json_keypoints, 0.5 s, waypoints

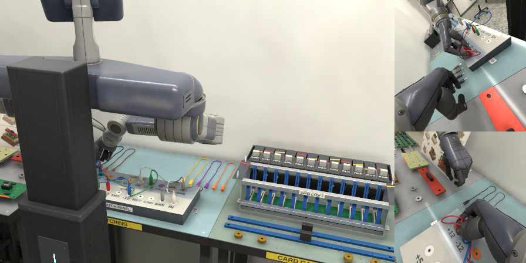R 353 230 64, -35 30 -88, 83 53 -15, 0, tips 9 35 124, 16 56 125, 6 45 62, -10 43 56, -21 42 51. L 433 365 73, 0 -1 -100, 0 100 -1, 6, tips 18 -32 106, 18 -62 108, 6 -43 74, -10 -40 66, -22 -39 59. Base. Camera -829 -551 787, 88 28 -39, 31 -95 1
{"right": {"points": [395.7, 193.2, 170.2, 344.6, 224.4, 65.7, 361.6, 235.2, 62.6], "thumb": [9.0, 35.2, 124.3], "index": [16.3, 56.1, 125.4], "middle": [6.5, 45.0, 62.5], "ring": [-10.4, 42.9, 56.3], "little": [-21.5, 41.5, 51.3]}, "left": {"points": [433.1, 366.0, 192.6, 433.0, 377.8, 72.5, 432.9, 352.3, 72.7], "thumb": [17.6, -31.9, 106.4], "index": [18.1, -61.7, 107.9], "middle": [6.5, -43.1, 73.8], "ring": [-9.9, -40.4, 65.6], "little": [-21.6, -39.0, 59.4]}, "base": [0.0, 0.0, 0.000]}

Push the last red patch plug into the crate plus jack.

{"right": {"points": [404.0, 177.0, 213.2, 348.0, 205.0, 109.6, 374.9, 222.1, 104.7], "thumb": [13.4, 27.3, 124.2], "index": [14.9, 66.1, 125.3], "middle": [6.5, 43.5, 67.1], "ring": [-10.4, 41.4, 59.3], "little": [-21.5, 40.5, 54.3]}, "left": {"points": [434.6, 349.8, 192.5, 434.5, 361.8, 72.4, 434.4, 335.8, 72.6], "thumb": [17.6, -31.8, 106.4], "index": [18.1, -61.6, 107.9], "middle": [6.5, -43.2, 74.0], "ring": [-9.9, -40.5, 65.7], "little": [-21.1, -39.7, 58.9]}}
